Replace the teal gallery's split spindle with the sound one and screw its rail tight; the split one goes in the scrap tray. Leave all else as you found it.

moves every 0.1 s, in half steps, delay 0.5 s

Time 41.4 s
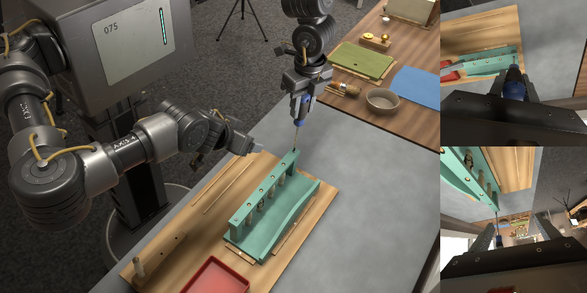C548 R514677414543571556420500560085e437620335 L549667427500600500587500550033e566581483

L496492500500584500500e488478499
L498496500500604500500e492484499
L500500500500610500500
L498500502500610498500
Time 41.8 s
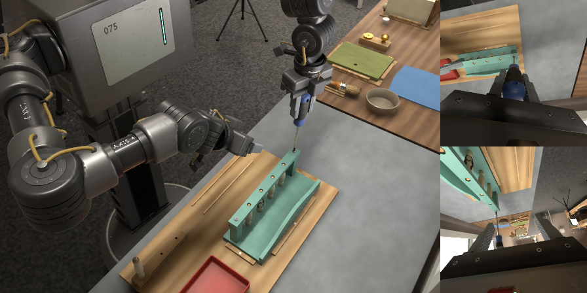C548 R514677414543571556420500560085e437619335 L549666427500600500587500550033e566580483

L498500502500610498500
L500498502500610500500
L500498502500610500500
L498498502500610498500
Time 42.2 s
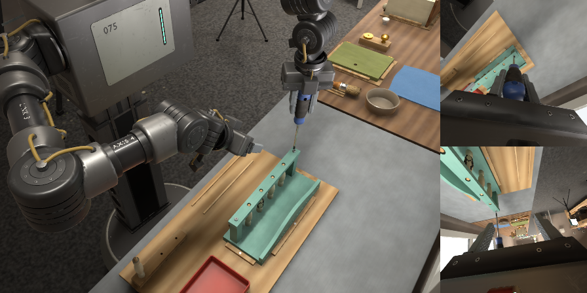C548 R514677414543571556420500560085e437619335 L549665426500600500600500492033e563575483

L498500502500610498500e490486499
L500500502500610500500
L500498500500610500500
L500498500500608498500e492486499
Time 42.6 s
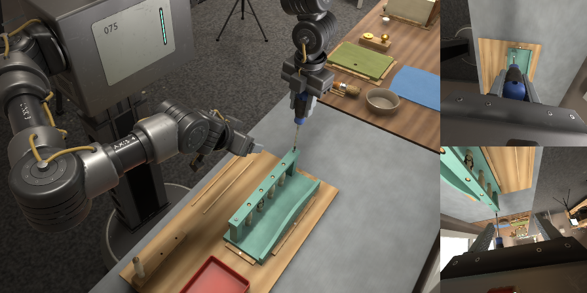C548 R514677414543571556420500560085e437619335 L549665427500600500555500417033e562574484

L500500500500610498500
L502500500500610500500
L502500502500610500500
L504498500500608500500
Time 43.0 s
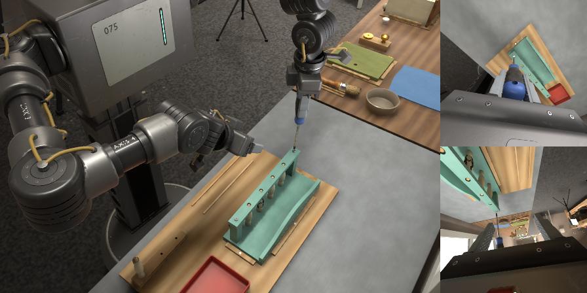C548 R514677414543571556420500560085e437620335 L548665427500600500478500402033e561571484

L502498500500610500500e500502500
L500500500500610500500e506508501
L498500500500610498500
L500500500500610498500
